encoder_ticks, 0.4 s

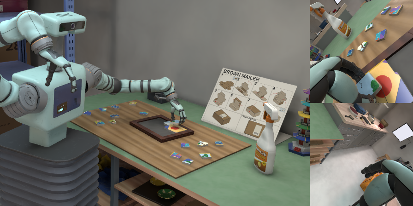R joints 33 134 0 97 155 -90 42, 364 -392 505, 0 0 -100, 100 0 0, 81, tips 13 -10 103, 18 89 104, 3 90 105. L joints -13 63 28 86 110 -76 -19, 357 592 69, 4 -1 -100, -96 28 -4, 35, tips 13 -15 105, 18 -63 105, 4 -64 105. Torso joints 286. Base. Camera 1137 -1366 874, -40 86 -32, 90 44 5
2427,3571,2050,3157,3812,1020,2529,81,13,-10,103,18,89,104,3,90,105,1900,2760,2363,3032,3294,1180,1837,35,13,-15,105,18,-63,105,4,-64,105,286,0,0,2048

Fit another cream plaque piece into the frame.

2426,3572,2050,3157,3811,1020,2529,81,13,-10,103,18,89,104,3,90,105,1792,2694,2515,2958,3472,1075,1611,20,14,-26,103,17,-56,104,4,-60,105,286,0,0,2048
